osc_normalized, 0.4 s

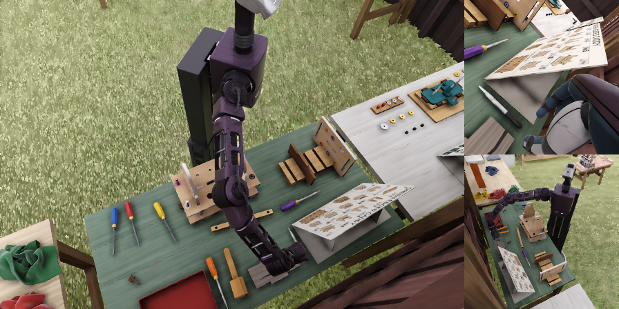R 437 -463 191, 2 1 -100, 59 81 2, 15, tips 13 20 104, 13 59 105, 6 37 62, -8 34 55, -17 32 50. Base. Camera 307 -750 1300, -18 46 -87, 93 38 1

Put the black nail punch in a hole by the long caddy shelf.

[0.000, 0.002, -0.215, 0.000, 0.000, 0.000, 0.63, 0.000, 0.000, 0.000, 0.000, 0.000, 0.000, 0.000, 0.000, 0.000, 0.000, 0.000, 0.000, 0.000, 0.000, 0.000, 0.000, 0.000, 0.000]
